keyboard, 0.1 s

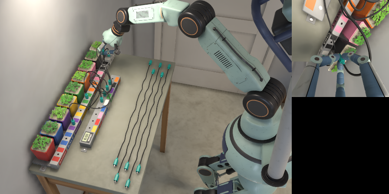R -206 935 1137, -51 85 11, -83 -52 19, 7, tips 0 -10 143, 11 6 144, -11 6 144. Base. Camera 1909, 0 74 67, 100 0 0

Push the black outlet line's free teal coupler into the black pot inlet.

> a1 f8 w1 z18 index -1 0 -2 middle 0 0 -2
